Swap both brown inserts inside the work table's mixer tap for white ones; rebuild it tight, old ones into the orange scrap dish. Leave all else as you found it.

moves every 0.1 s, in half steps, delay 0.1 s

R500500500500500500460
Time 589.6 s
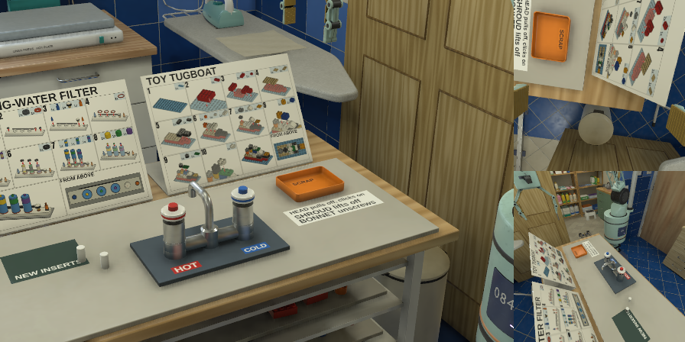C526 R531632712500600500450500587176e597496629

R497502492500518500460
R492508477500546500460
R483516452500568500460
R475524428500574500460
R467528409500572500460
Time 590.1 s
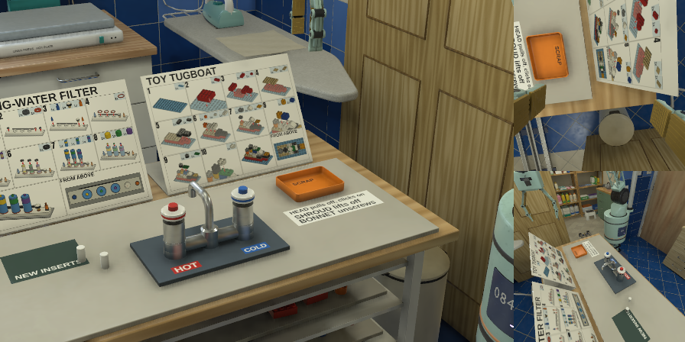C526 R528635703500600500489500599127e596494625

R465530400500570500460
R464530397500570500460
R466532398497570501469
R465532400497568501500
R465532400497568503500
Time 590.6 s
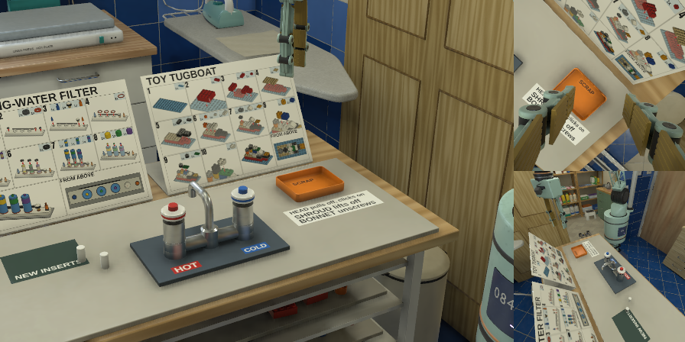C526 R518643678501600502550498587067e592491614

R464532397497568503500
R465532400497568501500
R464532402497568501500
R466530402495568502500
R466530402497566503500
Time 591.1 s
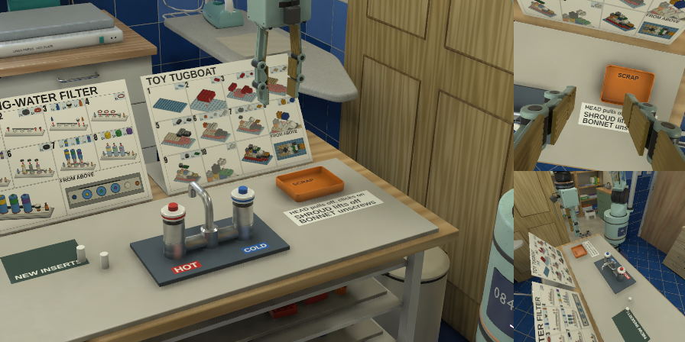C526 R509651652501600502590499543067e586491604

R465532404497566503500
R464532402497566503500
R467530405495566502500
R466530402495566502500
R466532402497566501500
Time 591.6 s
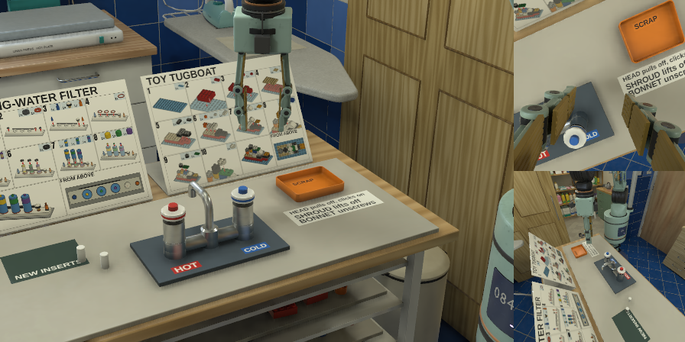C526 R501659627501600501599500485068e578492594

R467532405497566501500
R469534412497568503500
R472536424497570503500
R479534440497572503500
R487530462497574503500
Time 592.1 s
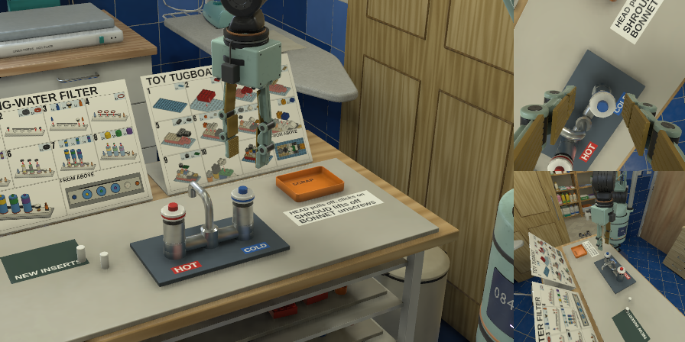C526 R493668606501600502572501430067e569496585

R494522483497564503500
R498510495495536502500
hold
hold
hold
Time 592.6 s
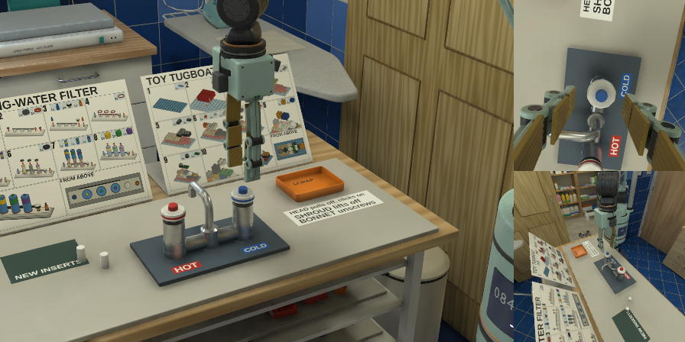C526 R493671604500600500548500412067e567497586

R497510497
R497522492
R497542492
R500552496
R500554500
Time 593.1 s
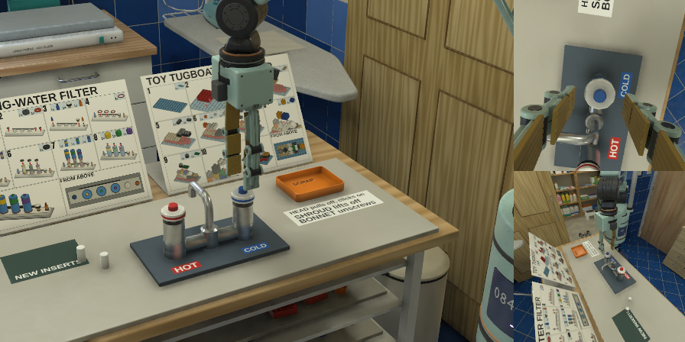C526 R492678603500600500549500413067e562500586

R500546500
R500534500
R501522498
R501510498502500501500
R500504500
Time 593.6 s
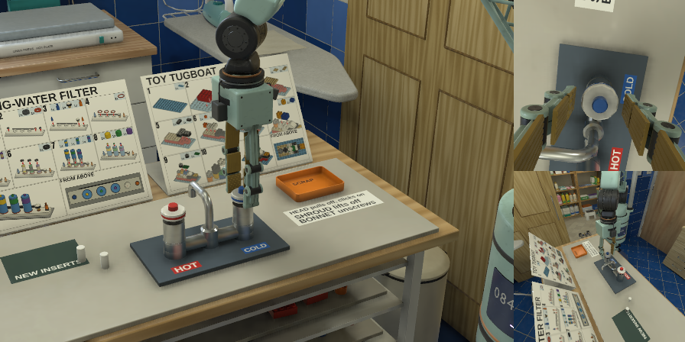C526 R492686603500600500549500413068e556504587

hold
R500500500500500500460
R500500500500500500460
R500500500500500500460
R500500500500500500460
R500500500500500500460
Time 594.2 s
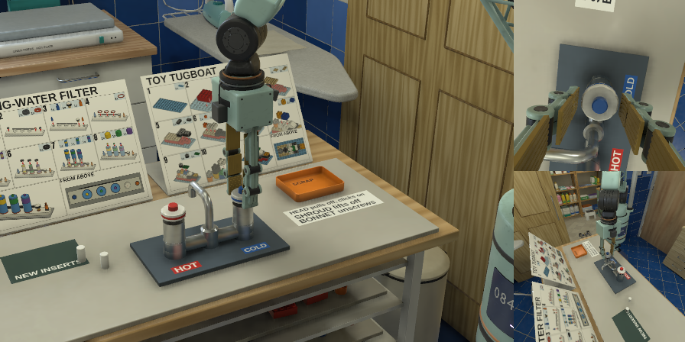C526 R492686603500600500549500413049e556504587

R500500500500500500490
R500500500500500500490
R500500500500500500490
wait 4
R500490500
R500482500
R500470500
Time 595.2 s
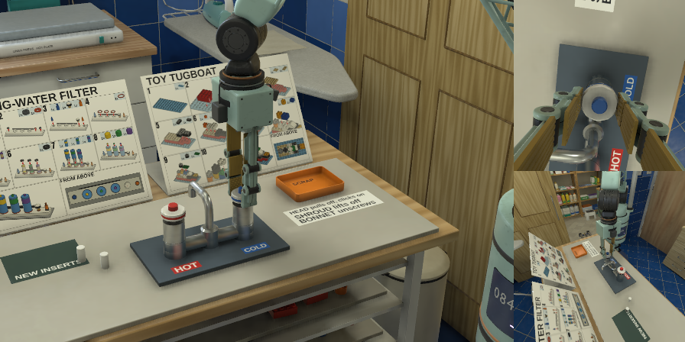C526 R492686603500600500549500413048e557504587

R501460503
R512460507
R528470516
R553486530
R573506542
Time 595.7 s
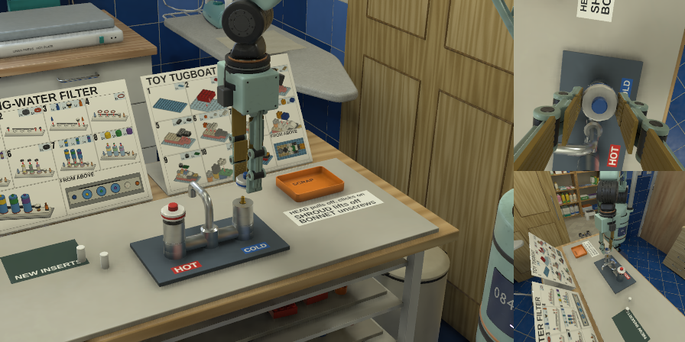C526 R497678606499600500549500413048e565498588

R583534546
R577556544
R560578533
R543594522
R523596512
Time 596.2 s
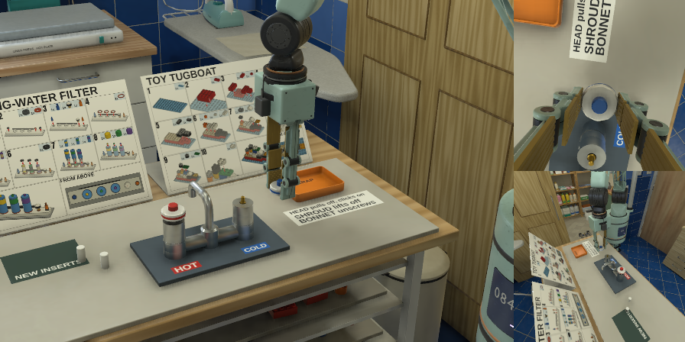C526 R515693615499600499549500413048e563502598

R510586506
R504566501
R502548501
R500530500
R500520500
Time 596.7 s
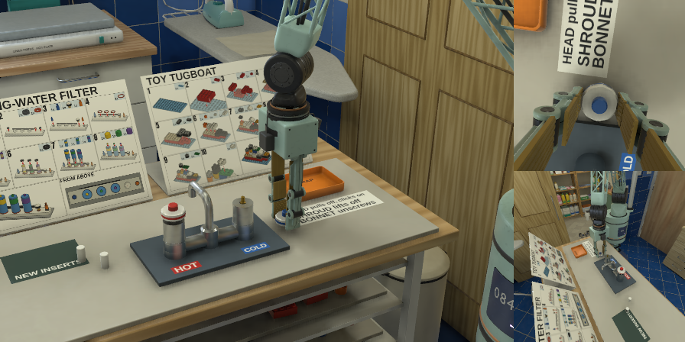C526 R516709616501600500549500413048e551511603

R500510500
hold
hold
R500502500500500500519
hold
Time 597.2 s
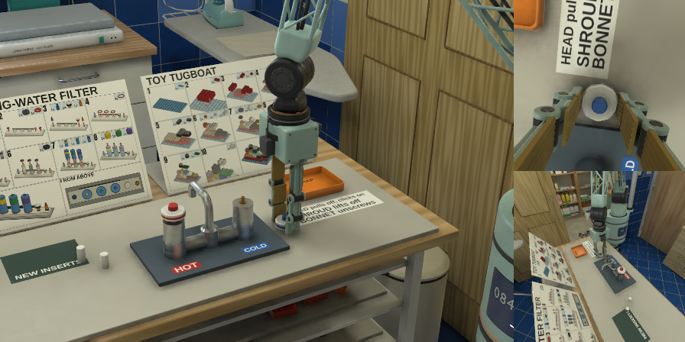C526 R516711616500600500549500413048e549513603

hold
hold
hold
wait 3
R500484500
R498466499500500500494
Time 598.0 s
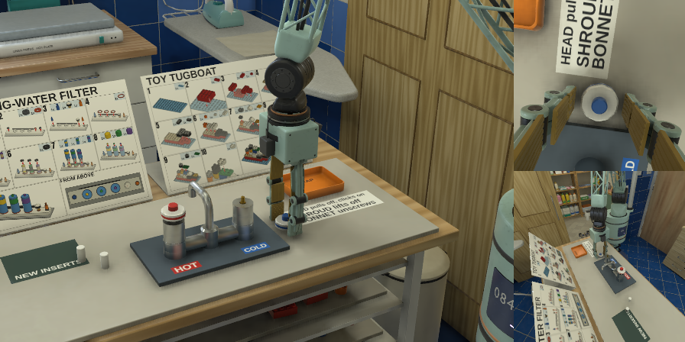C526 R516711616500600500549500413067e549513603

R497438497
R489418496
R472406484
R451408472
R429424461
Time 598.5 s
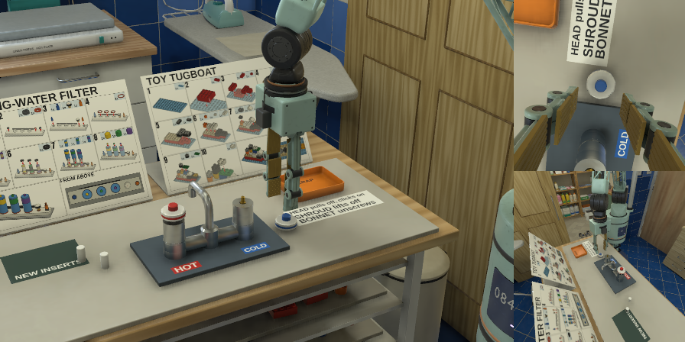C526 R511690613499600500549501413061e563501595

R421436455
R423458456
R431478462
R452516474
R472550484
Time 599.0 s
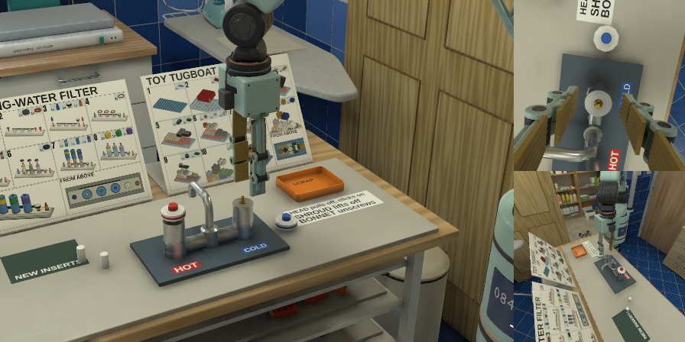C526 R493681604501600501549500413061e560501587

R490564494
R499558497
R502542501
R500528500
R500512500
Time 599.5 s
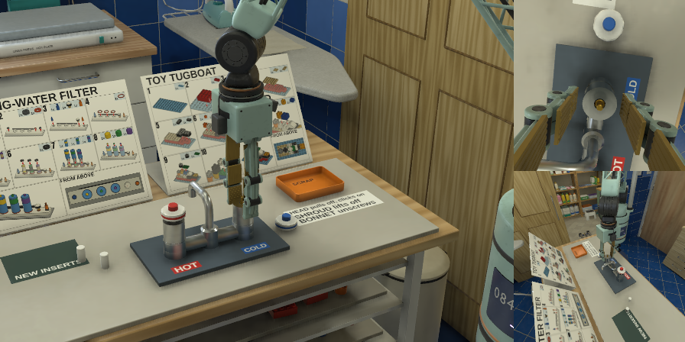C526 R492694603501600500549500413061e551508589

hold
hold
R500500500500500500460
R500500500500500500460
R500500500500500500460
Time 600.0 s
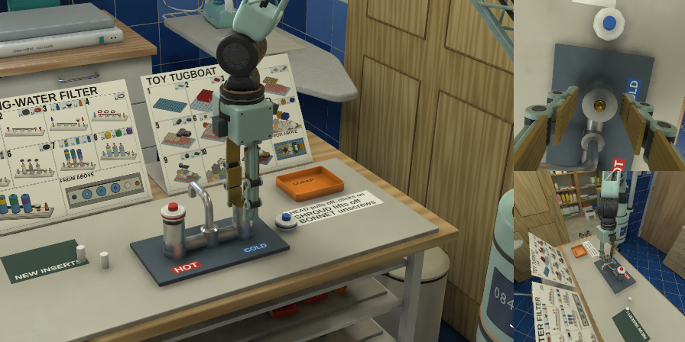C526 R492694603500600500549500413061e551508589

R500500500500500500460
R500500500500500500460
R500500500500500500490
R500500500500500500490
R500500500500500500490
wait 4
R500488500
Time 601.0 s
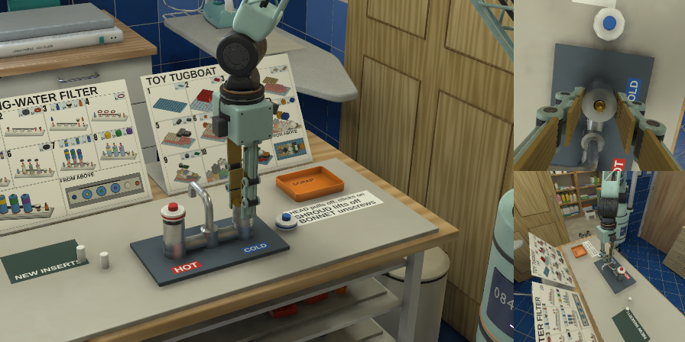C526 R492694603500600500549500413043e551508589

R500470500
R500444500
R498424499
R497404503
R494396510
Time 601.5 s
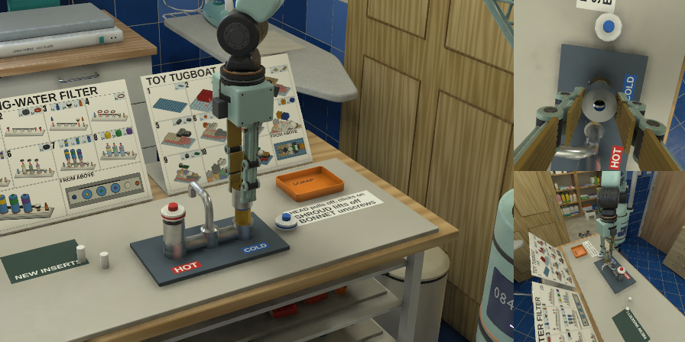C526 R492679603499600500549501413043e562500586

R485416531
R471450551
R458498573
R452532586
R452564588
